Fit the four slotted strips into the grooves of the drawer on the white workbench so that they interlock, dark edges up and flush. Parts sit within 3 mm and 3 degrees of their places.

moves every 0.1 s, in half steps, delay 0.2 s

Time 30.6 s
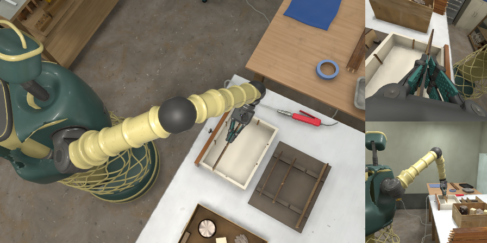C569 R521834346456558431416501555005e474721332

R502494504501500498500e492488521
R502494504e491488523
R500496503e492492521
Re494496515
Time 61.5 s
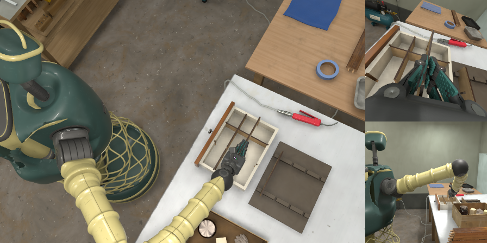C569 R533837334546555570584499446005e434742222

R502506501497502500500
R502506501497502500500
R500506503
R500504503
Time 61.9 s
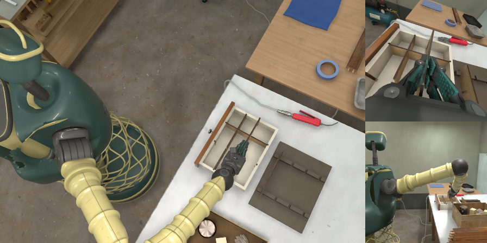C569 R534838334545557569584499445005e436741224

R499500502
hold
hold
R499508502
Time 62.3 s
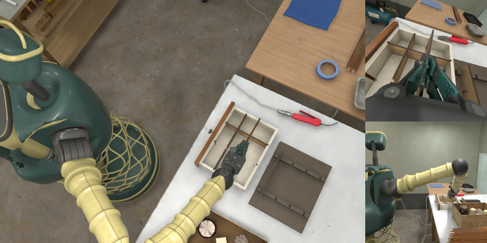C569 R534839335545557568584499445005e436741224

R497518500500498500500
R498522499
R500522500
R499522502
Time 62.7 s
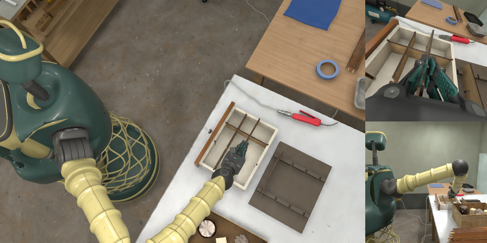C569 R534843334545557569584499446005e437744223

R499524502
R500522500
R500520500
R497514500
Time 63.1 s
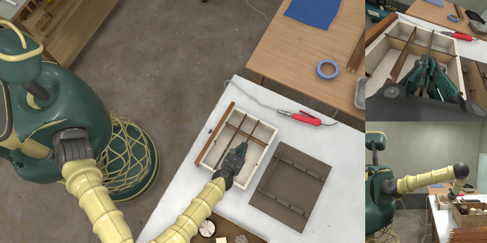C569 R534848335545557569584499446005e439748223

R497508500
R499502502
hold
hold
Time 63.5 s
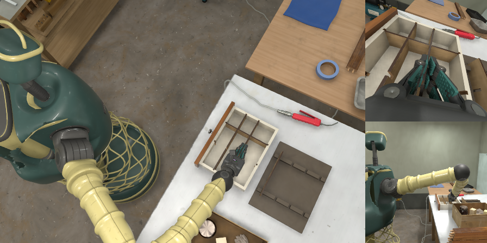C569 R534850335545557569584499446005e439750222

R500502500500500500510
R500502500500500500509
hold
R499498502
hold
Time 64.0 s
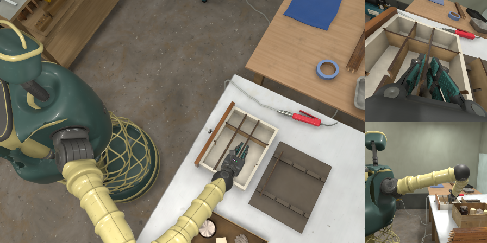C569 R534851334545557569584499446016e439751222

hold
hold
hold
hold
R499464502498500499517
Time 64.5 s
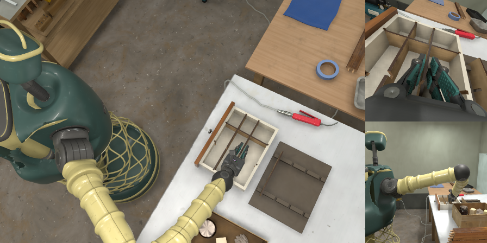C569 R534850334545557569584499446015e439751222

R502428501
R507402498499500502500e473420517
R517404487498500503500e473420520
R540424462496498502500e480438520
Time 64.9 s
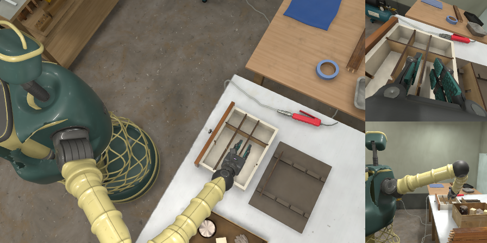C569 R534838334545557568584499446032e436740224

R563452442496498502500e494466515
R575476431498498503500e507492510
R581492428496498502500e517508507
R579502427496500502500e524522505
